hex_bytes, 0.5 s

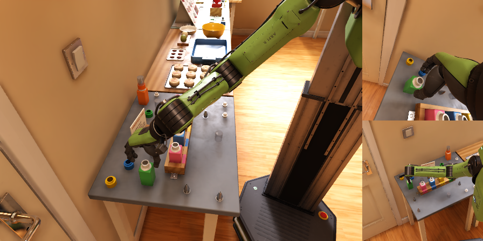R -122 551 455, 0 100 0, -93 0 38, 62, tips 15 8 124, 24 85 125, 6 85 125, -10 41 66. Base. Camera 657, -1 65 76, 100 2 0

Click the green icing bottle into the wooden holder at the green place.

7FF80D9AD7FA7F36B98918028568008007968007FF795804800800800800800800
